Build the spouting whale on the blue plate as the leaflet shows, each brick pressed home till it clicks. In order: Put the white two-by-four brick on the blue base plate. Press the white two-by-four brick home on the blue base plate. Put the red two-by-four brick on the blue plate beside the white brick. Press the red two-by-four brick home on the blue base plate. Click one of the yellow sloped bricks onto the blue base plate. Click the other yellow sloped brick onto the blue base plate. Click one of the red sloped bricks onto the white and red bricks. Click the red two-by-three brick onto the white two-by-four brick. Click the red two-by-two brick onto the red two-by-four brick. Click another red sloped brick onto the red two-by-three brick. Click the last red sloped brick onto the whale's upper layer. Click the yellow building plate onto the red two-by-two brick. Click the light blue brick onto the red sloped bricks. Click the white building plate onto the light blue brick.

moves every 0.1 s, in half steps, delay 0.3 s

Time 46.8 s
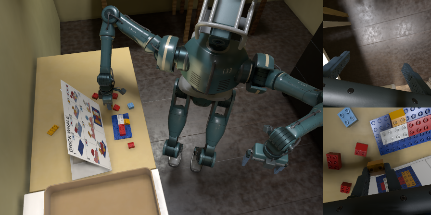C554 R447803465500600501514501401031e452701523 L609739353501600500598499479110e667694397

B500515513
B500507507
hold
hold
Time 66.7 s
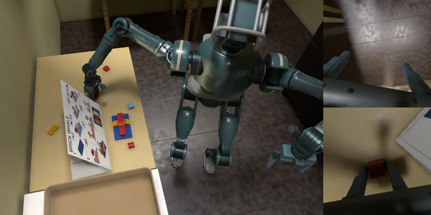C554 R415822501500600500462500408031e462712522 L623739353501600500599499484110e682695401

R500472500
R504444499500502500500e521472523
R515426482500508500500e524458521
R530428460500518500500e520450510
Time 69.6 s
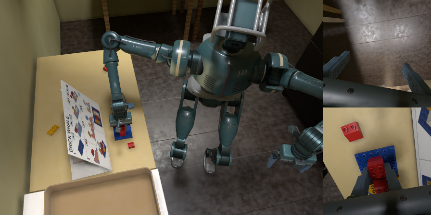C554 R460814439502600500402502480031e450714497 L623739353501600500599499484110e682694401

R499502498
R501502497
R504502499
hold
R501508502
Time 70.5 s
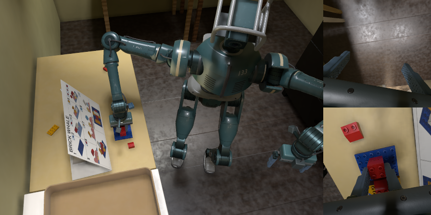C554 R460815439501600500402501480031e450714497 L624739353501600500599499484110e682694401

R499520503
hold
hold
R499510503
R499502503
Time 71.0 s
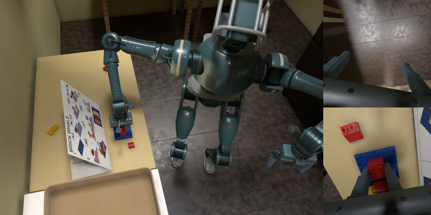C554 R460815439501600500402501480031e450715497 L624739353501600500599500484110e682694401

R501500502
R500500500502500499515
R500500500
hold
hold
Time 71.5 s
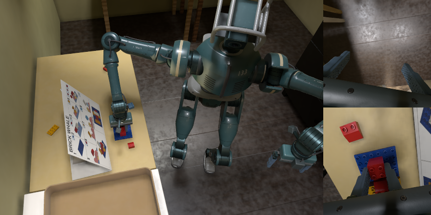C554 R460815439501600501402502480031e450715497 L623739353501600500599499484110e682694401

hold
hold
hold
hold
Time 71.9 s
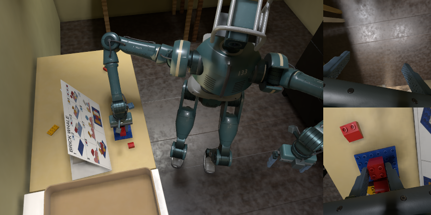C554 R460815439502600501402502480046e450715497 L623739353501600500599499484110e682694401

R499496498
R504472494499500503500
R511454483499498503500
R534474452499492503500
R555508422498488501500
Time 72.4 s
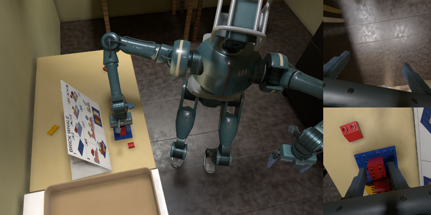C554 R461813438501600501402501480046e450714497 L623739353501600500599499484110e682694401

R557524421500490500500
R542520443500494500500
R523512469500496500500
hold
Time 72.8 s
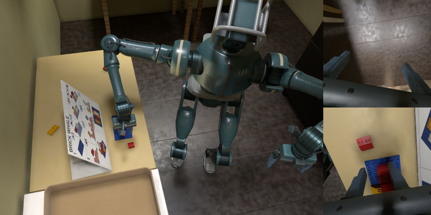C554 R470812426500600500404500473046e448723488 L623739353501600500599499484110e682694401

hold
hold
hold
hold
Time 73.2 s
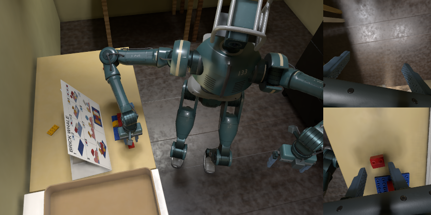C554 R473813422500600500404500471046e448727484 L623739353501600500599499484110e682694401

R499500503
hold
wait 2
R499520498
R499536498498502501500
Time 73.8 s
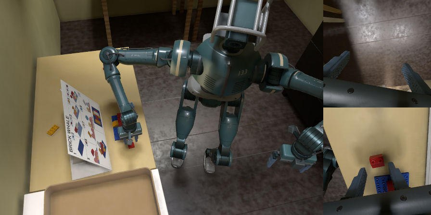C554 R472813422500600500404500471046e448727485 L623739353501600500599499484110e682694401

R501542497
R501534497
R500522500
hold
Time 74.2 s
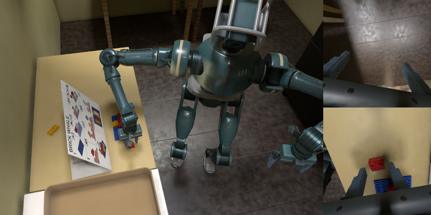C554 R472820421500600499404500472046e448729483 L623739353501600500599499484110e682694401

hold
R500500500500500500460
R500500500500500500460
R500500500500500500460
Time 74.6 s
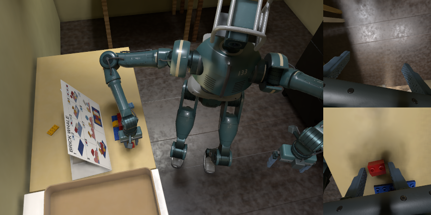C554 R472822422500600500404500472046e448730482 L623739353501600500599499484110e682694401

hold
R500496500
R498474501
R496452508
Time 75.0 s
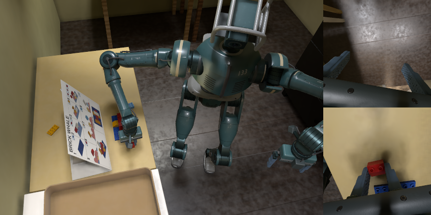C554 R472822422500600500404500472031e448730482 L623739353501600500599499484110e682694401

R487438534500502500500
R473436562500504500500
R464446585502504499500e517426585
R460460599502504499500
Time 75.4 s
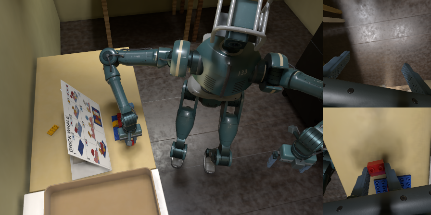C554 R470812426500600499404500473031e448724487 L623739353501600500599499484110e682694401

R459468601500506500500
R458472604502506499500
R460484599502504499500
R463500589502504499500
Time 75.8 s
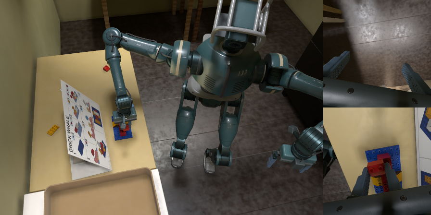C554 R463804444500600499403500476031e454708506 L623739353501600500599499484110e682695401

R476522559
R486536528
R496528508
R499510503
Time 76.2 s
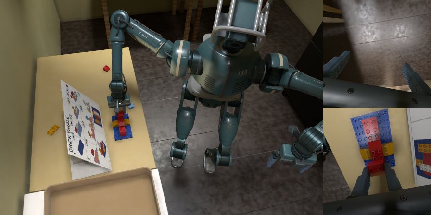C554 R456805462500600500402500479031e461697515 L623739353501600500599499484110e682695401

hold
R500500500
hold
hold
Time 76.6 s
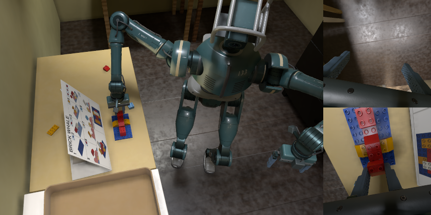C554 R456807462500600500402500479031e460698514 L623739353501600500599499484110e682695401

hold
R501500497
hold
R499500498
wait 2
R499506498
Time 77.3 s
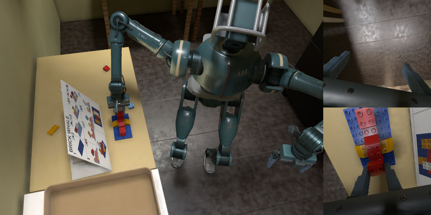C554 R456807462500600500402500479031e460698514 L623739353501600500599499484110e682695401

R499514498
R497516499
R498512501
hold
R501504502
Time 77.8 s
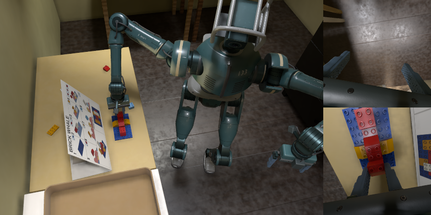C554 R455809462500600500402500479031e459700512 L623739353501600500599499484110e682695401

hold
R498504501
R499504498
R501504497
R504504499e499506504
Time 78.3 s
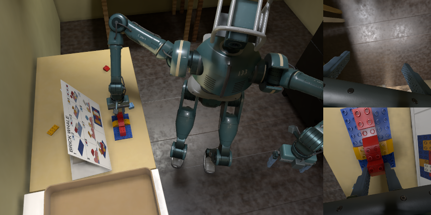C554 R455810462500600500402500479031e459700512 L623739353501600500599499484110e682695401

R504506501
R503510501
R501516502499500498500
R501522502
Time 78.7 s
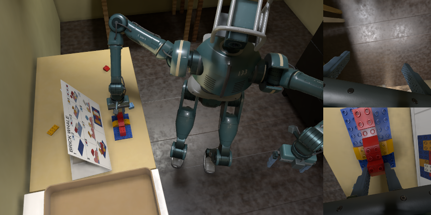C554 R455810462499600500402499479031e459700513 L623739353501600500599499484110e682695401

R501528502
R501528502
hold
hold
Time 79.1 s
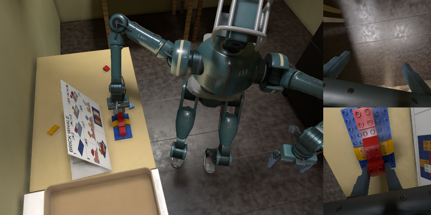C554 R455810462500600499402500480031e459701512 L624739353500600500599500484110e682694401

R501516502
R501504502501500497500
R501498502
R501494502
R500498500
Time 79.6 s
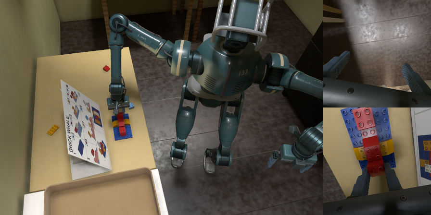C554 R455810462500600500402500480031e459700513 L623739353501600500599499484110e682695401

R500504500
R501506502
R499504503
R498502501
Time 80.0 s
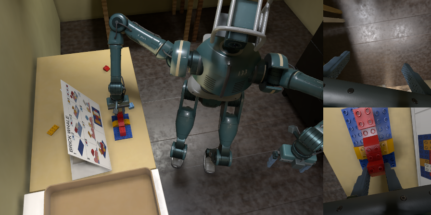C554 R455810462501600500402501480031e459700513 L623739353501600500599499484110e682695401

R497502499
R499502496
R502502495
R504502499
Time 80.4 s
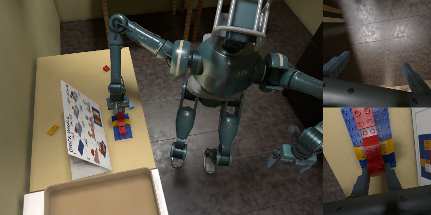C554 R455810462501600500402501480031e459700512 L623739353501600500599499484110e682695401

R505504502
R501508504
R499512503
R499518503
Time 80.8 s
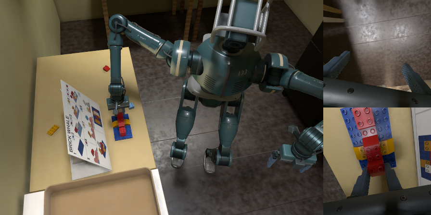C554 R456810462501600500402500480031e459700512 L623739353501600500599499484110e682695401

R499522503
R499520503
hold
hold
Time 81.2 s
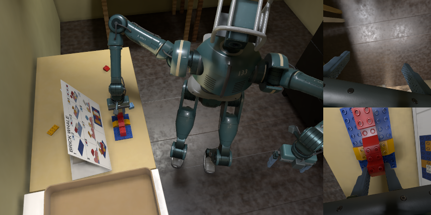C554 R456811462501600499402501480031e458701512 L624739353501600500599499484110e682694401

R499512503
R499504503
R499502503
R499500503502500499515
hold
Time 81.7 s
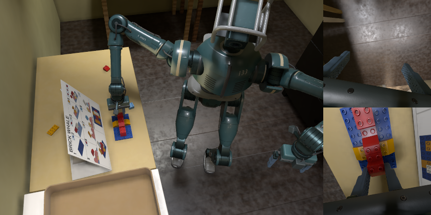C554 R456811462501600499402501480031e458701512 L624739353501600500599499484110e682695401

hold
hold
R500496500
R499472503499500503500
